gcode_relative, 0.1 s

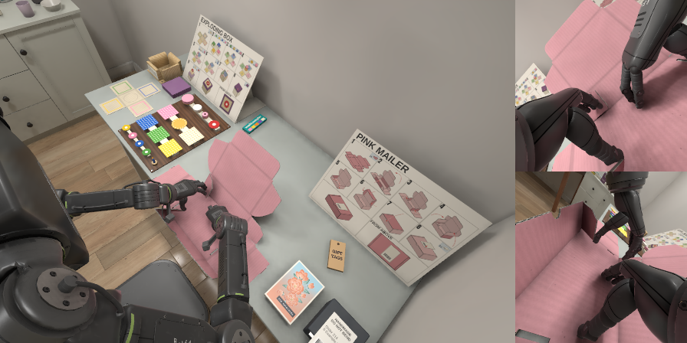R 384 -52 13, 1 3 -100, 18 98 3, 81, tips 13 -9 102, 18 89 104, 3 90 105, -11 90 102, -24 88 86. L 381 61 38, 17 0 -99, -99 -1 -17, 77, tips 14 5 104, 18 -80 106, 3 -89 105, -11 -90 102, -24 -88 86. Base. Camera 218 -381 858, 41 39 -82, 74 -67 5

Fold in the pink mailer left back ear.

T1 G91 G1 X0.0 Y0.0 Z0.0 A0.0 B0.0 C0.0 S71.5
T2 G91 G1 X-5.9 Y3.6 Z15.6 A0.1 B0.6 C-1.5 S79.5
T2 M100 (index) 0.0 -0.9 -0.1
